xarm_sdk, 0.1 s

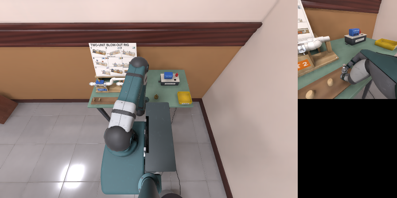R 4 -428 44, 40 -54 -74, -81 -59 0, 4, tips 15 33 124, 16 60 125, 7 44 65. Base. Head -90 58. Camera -60 103 913, 0 -53 -85, -100 0 0
arm.set_servo_cartesian([4.5, -428.3, 44.4, -179.9, -42.1, -54.0])
arm.set_gripper_position(38)
arm.move_thumb(15.3, 32.6, 124.1)
arm.move_index(16.2, 60.2, 125.4)
arm.move_middle(6.9, 43.5, 65.2)
base.move(0.0, 0.0, 0.0)
head.move(-90.1, 58.1)

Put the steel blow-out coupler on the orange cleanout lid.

arm.set_servo_cartesian([8.5, -432.3, 90.3, -179.9, -42.1, -53.4])
arm.set_gripper_position(0)
arm.move_thumb(17.3, 51.4, 117.5)
arm.move_index(19.0, 41.4, 117.7)
arm.move_middle(6.9, 44.5, 63.2)
